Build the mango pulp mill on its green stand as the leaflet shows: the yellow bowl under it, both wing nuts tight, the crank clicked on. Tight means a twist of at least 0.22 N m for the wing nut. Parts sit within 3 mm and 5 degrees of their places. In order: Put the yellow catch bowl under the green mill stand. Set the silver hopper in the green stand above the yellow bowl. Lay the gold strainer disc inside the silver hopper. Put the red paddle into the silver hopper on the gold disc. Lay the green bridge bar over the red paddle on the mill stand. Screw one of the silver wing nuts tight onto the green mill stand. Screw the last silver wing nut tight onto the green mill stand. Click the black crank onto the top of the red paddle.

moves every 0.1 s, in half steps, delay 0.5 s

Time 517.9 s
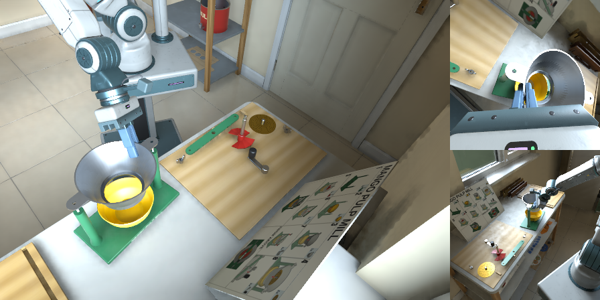C550 R459640358530583452475458413004e395541440

R500510500
hold
hold
R498500500500500502532
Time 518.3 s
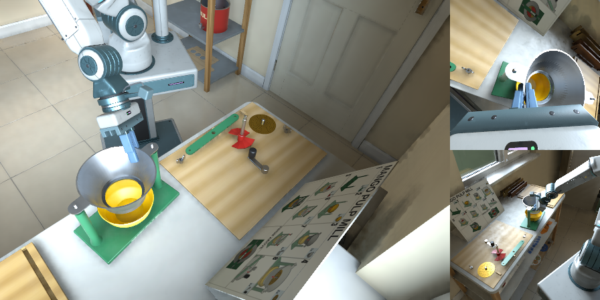C550 R459644358530583452475458413004e397541439

hold
R500500500500500500500
hold
hold
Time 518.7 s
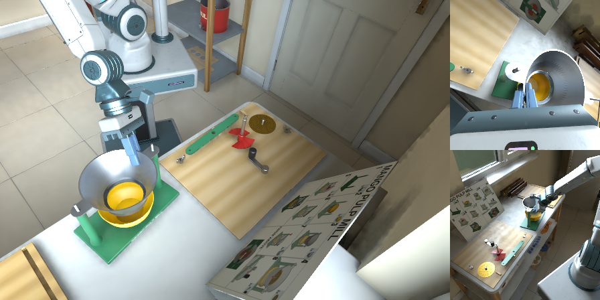C550 R459646359530583452475458413004e399540438

hold
R491478513
R488452528
R506436546502502501500
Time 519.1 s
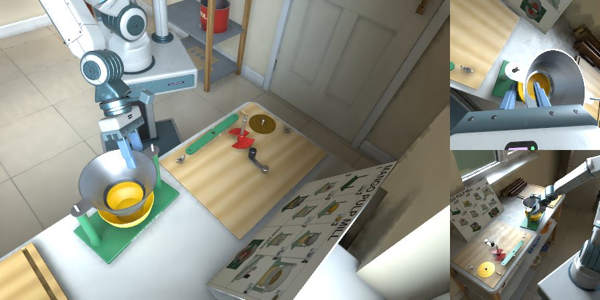C550 R459646359530583452475458412036e399540438

R532436554506504500500
R560448557508506500500
R575462559511508501500
R585478559511508501500
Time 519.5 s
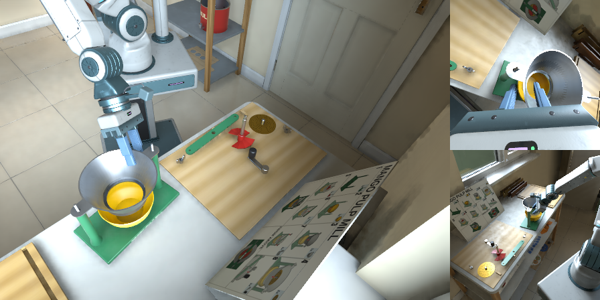C550 R458641361530583452475458413036e396539443

R588488560510508499500
R588496560512508499500
R588500560512508499500
R588504560512508499500
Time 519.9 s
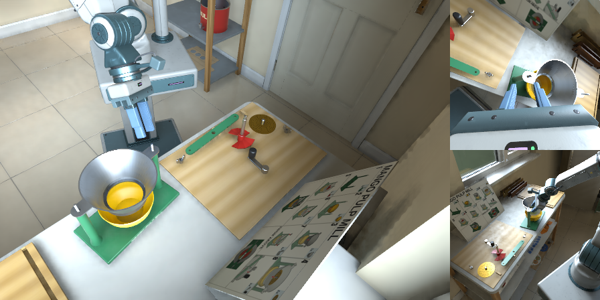C550 R469630374527586456471463412036e400533452

R588506562512508499500
R588506560512508499500
R588508560510508499500
R586512561510508498500
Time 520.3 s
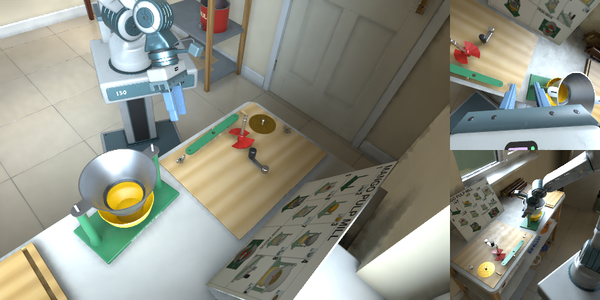C550 R485628385524589461467470411036e410530453

R586516561512508497500
R585524557512508499500
R583534557512508499500
R580544556512508499500
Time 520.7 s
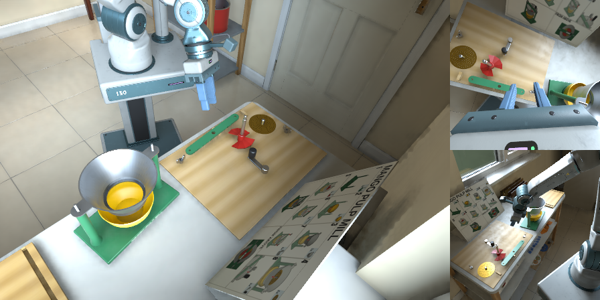C550 R505630398523592467461477411036e423528451

R575552553512508497500
R568564549510508498500
R563572546510508498500
R560576542510508498500
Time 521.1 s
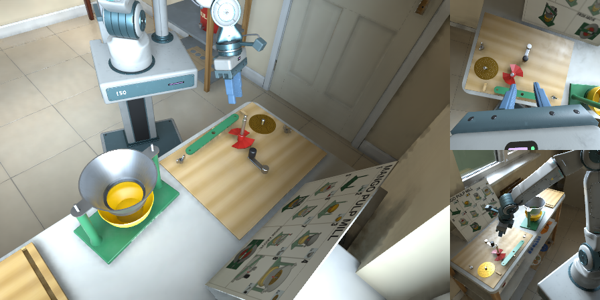C550 R525635413521594474454486412036e440533441

R555576540509508496500
R546566536509506496500
R536550526508504498500
R520528513
